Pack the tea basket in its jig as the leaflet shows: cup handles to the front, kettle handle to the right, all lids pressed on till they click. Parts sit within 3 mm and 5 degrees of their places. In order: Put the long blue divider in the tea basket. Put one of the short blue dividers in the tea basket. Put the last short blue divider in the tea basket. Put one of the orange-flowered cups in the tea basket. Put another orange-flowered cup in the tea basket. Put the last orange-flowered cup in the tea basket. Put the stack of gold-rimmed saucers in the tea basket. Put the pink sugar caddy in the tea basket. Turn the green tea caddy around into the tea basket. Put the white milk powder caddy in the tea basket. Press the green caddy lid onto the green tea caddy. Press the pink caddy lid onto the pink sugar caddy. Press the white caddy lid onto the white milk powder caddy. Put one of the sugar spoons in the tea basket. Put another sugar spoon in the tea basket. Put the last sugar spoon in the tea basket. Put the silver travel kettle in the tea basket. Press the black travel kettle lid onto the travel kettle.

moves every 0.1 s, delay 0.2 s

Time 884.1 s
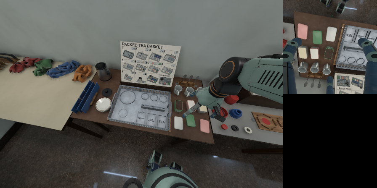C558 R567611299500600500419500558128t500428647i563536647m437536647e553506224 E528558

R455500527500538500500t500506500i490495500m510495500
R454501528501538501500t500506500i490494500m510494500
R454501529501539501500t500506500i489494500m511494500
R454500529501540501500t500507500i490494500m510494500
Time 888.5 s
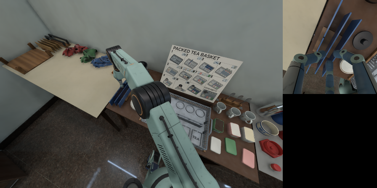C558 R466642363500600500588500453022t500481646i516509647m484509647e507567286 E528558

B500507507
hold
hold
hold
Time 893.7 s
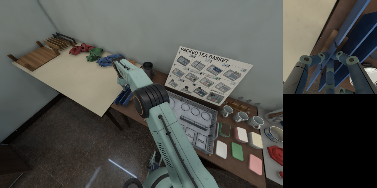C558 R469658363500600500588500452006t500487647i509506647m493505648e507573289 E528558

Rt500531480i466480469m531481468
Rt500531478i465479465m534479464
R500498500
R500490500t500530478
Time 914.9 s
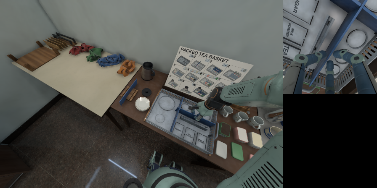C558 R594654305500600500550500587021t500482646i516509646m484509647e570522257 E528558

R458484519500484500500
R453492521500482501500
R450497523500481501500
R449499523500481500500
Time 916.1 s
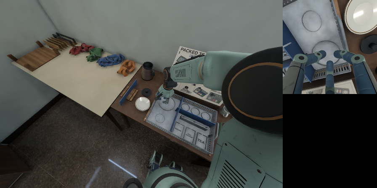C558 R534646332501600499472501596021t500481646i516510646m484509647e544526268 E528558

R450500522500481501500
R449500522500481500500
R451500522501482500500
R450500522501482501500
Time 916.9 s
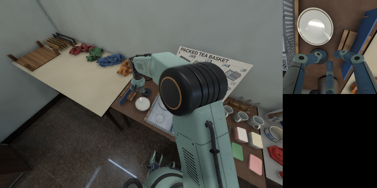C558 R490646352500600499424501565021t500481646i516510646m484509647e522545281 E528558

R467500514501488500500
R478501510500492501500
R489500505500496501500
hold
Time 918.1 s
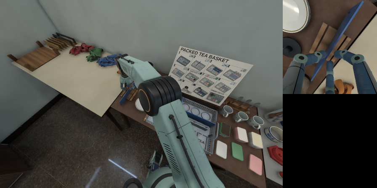C558 R475654360500600500413500549021t500481646i516510646m484509647e512562287 E528558

R500507500
hold
hold
Rt500504500i496497500m505497500
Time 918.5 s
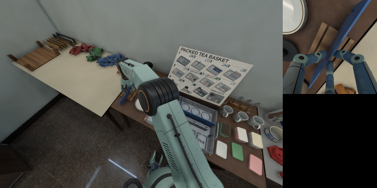C558 R475658359500600500413500549021t500481646i516510646m484509647e512563287 E528558

hold
Rt500505500i496497500
Rt500505500i496497500m505497499
Rt500504500i496498500m505497499
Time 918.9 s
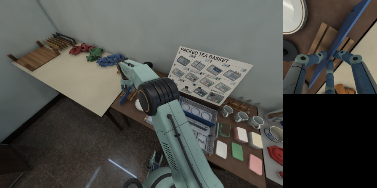C558 R475658359500600500413500549013t500485646i513507647m488507647e512563287 E528558

Rt500505500i496498500m505497500
Rt500499500i495497500m505497500
Rt500499500i499499500m505497500
Rt500508496i492495495m508494494
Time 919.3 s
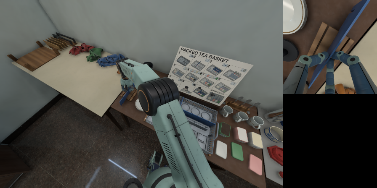C558 R475658359500600500413500549006t500488647i509506647m492506648e512563287 E528558

Rt500521489i479487483m522487482
Rt500530480i468481469m532481468
Rt500531478i466480466m533479465
R500498500
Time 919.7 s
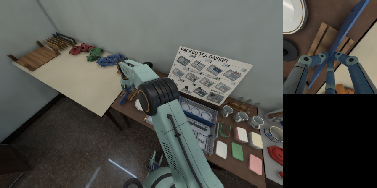C558 R475658359500600500413500549000t500490646i506504645m496504646e512563287 E528558

R500490500
R501479499
R508467495500503500500
R517461489500507500500
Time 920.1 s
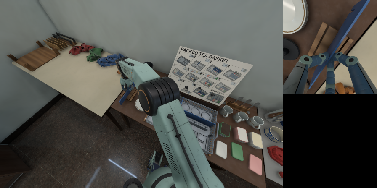C558 R475654359500600500413500549000t500491646i506504645m496504645e512561286 E528558

R529464482500511500500
R537473477500514500500
R542480475499517500500
R544486474499518499500
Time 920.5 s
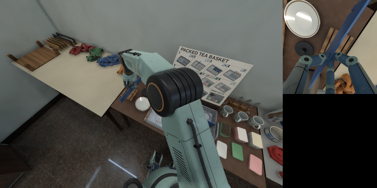C558 R487639352499600501421499562000t500491646i506504645m496504645e521543279 E528558

R545490473499518499500
R545493472499518500500
R545496472499518500500
R545497472500518499500
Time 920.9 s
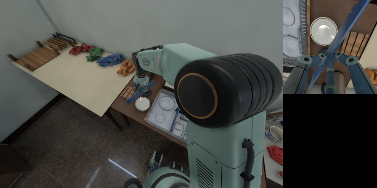C558 R506634340499600501441499581000t500491646i506504645m496504645e533528269 E528558

R546498472500519499500
R545499473499519500500
R546500472499518500500
R545500472499518500500
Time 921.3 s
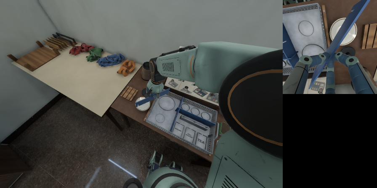C558 R526633327499600501466499594000t500491646i506504645m496504645e543519259 E528558

R546500472499519499500
R545500472500518499500
R545500472500518500500
R546500472499518500500
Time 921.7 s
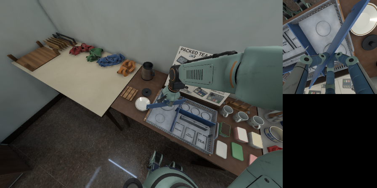C558 R545633315500600501493499600000t500491646i506504645m496504645e551514248 E528558

R545500473499518499500
R545500473499518499500
R545501473500518499500
R545503473500518499500
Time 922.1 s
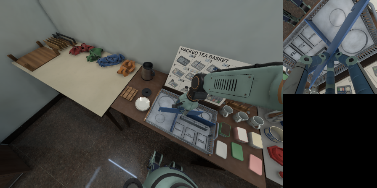C558 R565633302499600501521500598000t500491646i506504645m496504645e556510240 E528558

R543507474499517499500
R538512477499515500500
R525515485499510500500
R512516493500505499500
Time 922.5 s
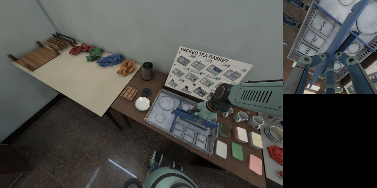C558 R583636291499600501545500589000t500491646i506504645m496504645e560510236 E528558

R504510498
hold
hold
hold
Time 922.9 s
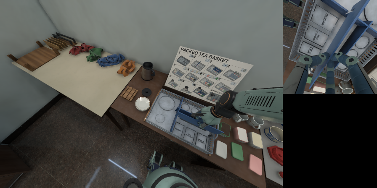C558 R587641289500600501549499587000t500491646i506504645m496504645e562511239 E528558

R499500500499501500500
R498501500
R499502500499501499500
R499503500
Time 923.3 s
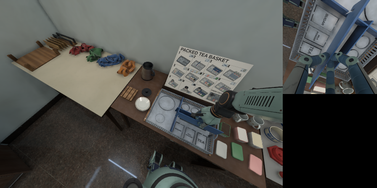C558 R586641289500600500550500587000t500491646i506504645m496504645e562511239 E528558

R499504500
R500505500
R500506500
R500506500
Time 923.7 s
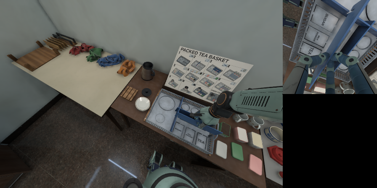C558 R586643289501600500550500586000t500491646i506504645m496504645e562512240 E528558

R500505500
R500505500
R500505500
R500506500
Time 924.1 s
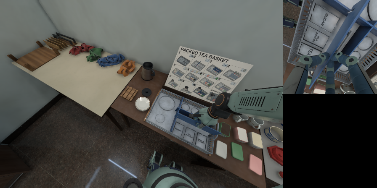C558 R586645289501600499550500586000t500491646i506504645m496504645e563513242 E528558

R500506500
R500506500
R500505500
R500505500
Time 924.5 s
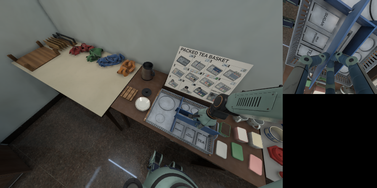C558 R586648289501600499550500586000t500491646i506504645m496504645e564514244 E528558

R500505500
R500505500
R500506500
R500506500
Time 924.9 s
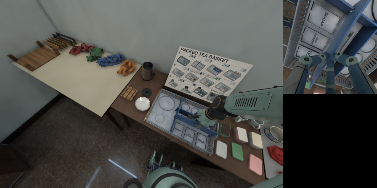C558 R586650289501600499550500586000t500491646i505504645m496504645e565515246 E528558

R500500500
R499499501
hold
hold
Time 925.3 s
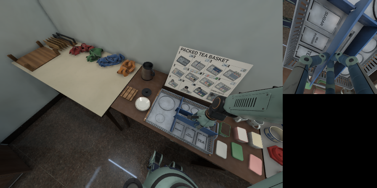C558 R586650288501600500550500586000t500491646i505504645m496504646e565515246 E528558

hold
hold
hold
R498495501499500498500
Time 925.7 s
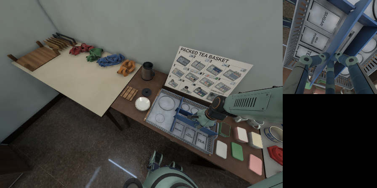C558 R586650289501600499550500586000t500491646i505504645m496504645e565515246 E528558

R498489501498500495500
R499491501
hold
hold
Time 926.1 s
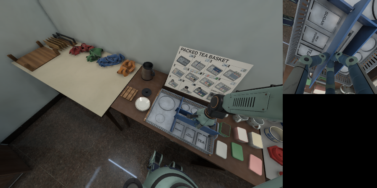C558 R586648289505600498550499586000t500491646i505504645m496504645e563513245 E528558

hold
R500501499500500501500
R501501499501500502500
R501502499501500502500
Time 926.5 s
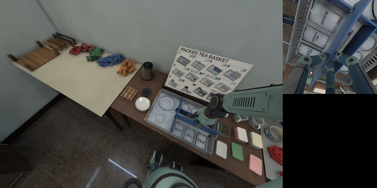C558 R586648289504600498550500586000t500491646i505504645m496504645e563514245 E528558

R500504500
R499505500
R500505500
R500505500
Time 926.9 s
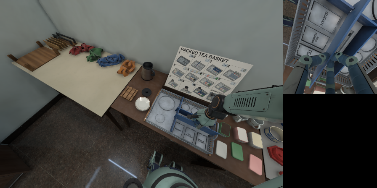C558 R586649289503600499550500586000t500491646i505504645m496504645e564514246 E528558

R500506500
R499506500
R499500500
hold
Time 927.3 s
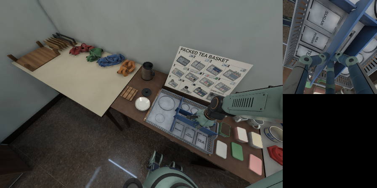C558 R586651289503600499550500586000t500491645i505504645m496504645e565515247 E528558

hold
hold
R499500501
hold
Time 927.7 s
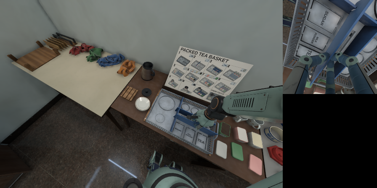C558 R586651288503600499550500586000t500491645i505504645m496504646e565515247 E528558

hold
R499496501499500498500
R499490501498500496500
R499491501498500496500
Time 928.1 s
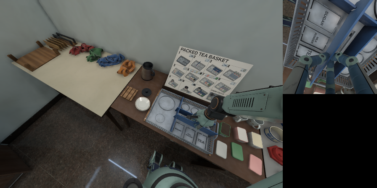C558 R586650288504600498550500586000t500491645i505504645m496504645e564514246 E528558

hold
R500499500
hold
hold
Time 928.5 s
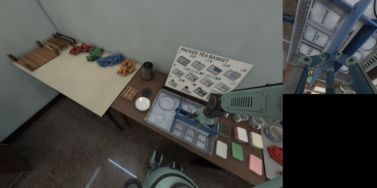C558 R586648289507600496550500586000t500491645i505504645m496504645e563514245 E528558

R501500499500500501500
R501501499501500502500
R501503499501500502500
R500504500
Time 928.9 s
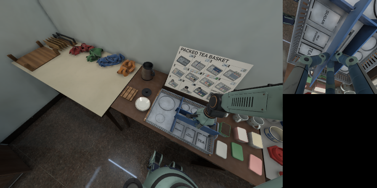C558 R586648288505600497550500586000t500491645i505504645m496504645e563514245 E528558

R500504500
R500505500
R500506500
R500506500
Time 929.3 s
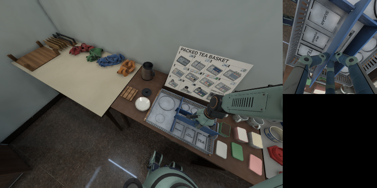C558 R586650288505600497550500586000t500491645i505504645m496504645e564514246 E528558

R500505500
R500505500
R500505500
R500506500
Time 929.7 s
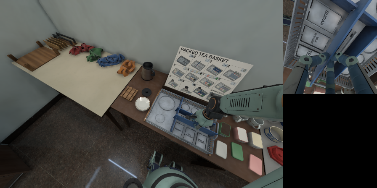C558 R586652288505600497550500586000t500491645i505504645m496504645e565516248 E528558

R500506500
R500505500
R500505500
R500506500
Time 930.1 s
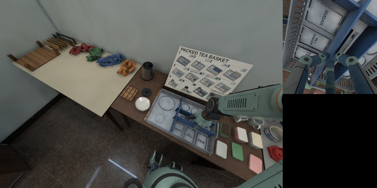C558 R586655288505600497550500586000t500491645i505504645m496504645e566517250 E528558

R500506500
R500505500
R500505500
R500505500
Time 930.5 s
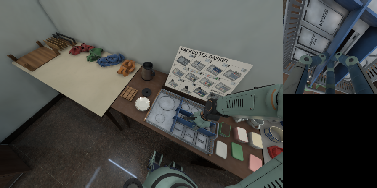C558 R586657288505600497550500586000t500491645i505504645m496504645e566518252 E528558

R500505500
R500503500
hold
hold
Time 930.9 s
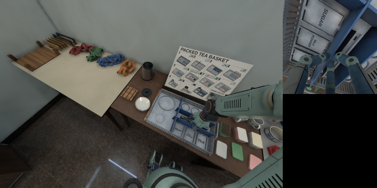C558 R586659289505600497550500586000t500491645i505504645m496504645e567519253 E528558

Rt500516491i481489486m519488485
Rt500500501i499500500m501500500
R500501500t500498500i502501500m498501500
Rt500496500i503502500m497501500
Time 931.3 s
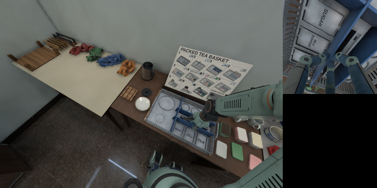C558 R586659289505600497550500586001t500490646i506505645m495505646e567519253 E528558

R500501500t500493499i506503500m492503500
Rt500492500i506502501m492503500
Rt500496500i506502501m492503500
hold
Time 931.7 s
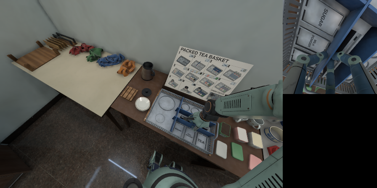C558 R586659288505600497550500586014t500483646i511508646m489508646e567519253 E528558

R501498500t500500501i503501501m497501501
R500491500
R501483501500499500500i502501500
R508476504500492501500
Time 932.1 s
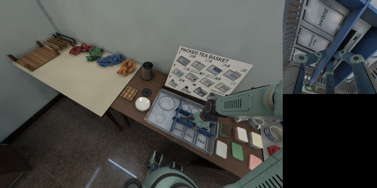C558 R586657288505600497550500586021t500481647i515509647m484510647e566518252 E528558

R518474508500483501500
R529482514499471501500
R537492520499463502500
R542498522499459502500
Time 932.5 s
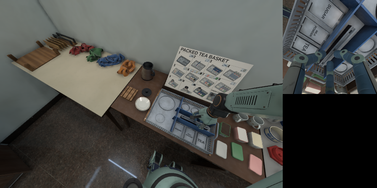C558 R594647292504600498527500596022t500481647i516510646m484510647e567515247 E528558

R542500521499458502500
R541500521500458501500
R541501522501458501500
R538503520501461501500
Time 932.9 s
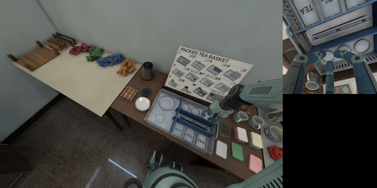C558 R612647301501600499465501594022t500481647i517510646m484510647e575522253 E528558

R534505517500465500500
R523508512501476500500
R512509507501487500500
R505506503500494499500
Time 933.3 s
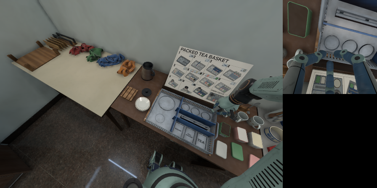C558 R626649309499600500425500566022t500481647i517510646m484510647e584529259 E528558

R502502501500498499500
R500500500
hold
hold
